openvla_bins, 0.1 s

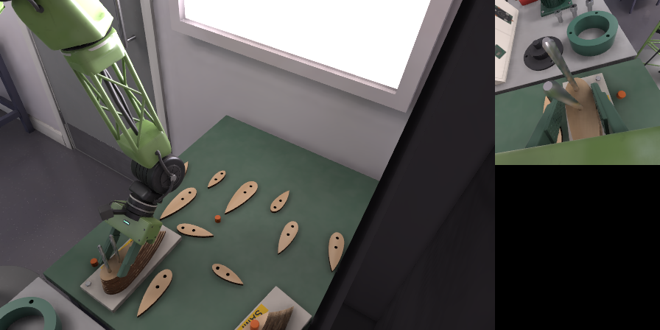R -296 227 829, -43 90 4, -84 -41 36, 46. Camera 827, 4 -71 -70

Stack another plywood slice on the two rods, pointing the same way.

128 128 128 128 128 128 131
